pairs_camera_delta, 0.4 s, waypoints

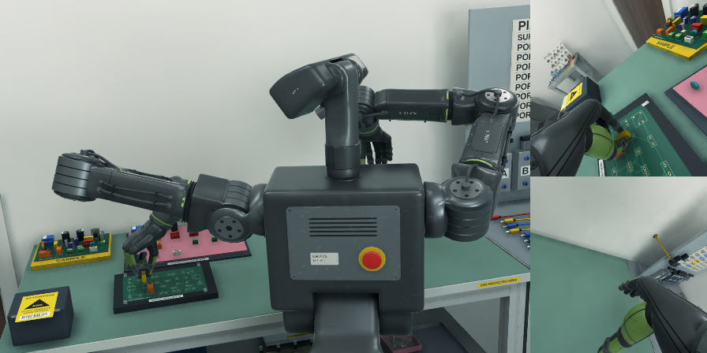R 259 -15 1670, 7 95 30, 40 -30 86, 96, tips 15 -12 123, 21 106 124, 4 106 125, -13 107 122, -28 104 102. L -296 235 1611, 7 95 29, 97 -13 20, 0, tips 15 -36 124, 16 -57 126, 7 -44 69, -10 -41 61, -21 -40 56. Base. Camera 1559, -7 -95 -30

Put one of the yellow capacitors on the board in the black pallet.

R: position x=+0 y=+0 z=+0 rotation rx=-0.2 ry=-0.2 rz=+0.0 | L: position x=+1 y=+8 z=+2 rotation rx=+0.1 ry=-0.2 rz=+0.0 thumb thumb_x=+1 thumb_y=-5 thumb_z=-1 index index_x=+1 index_y=+5 index_z=-2 middle middle_x=+0 middle_y=+0 middle_z=+1 ring ring_x=+0 ring_y=+0 ring_z=+0 little little_x=+0 little_y=+0 little_z=+0 | base forward=+0 left=+0 turn_left=+0.0
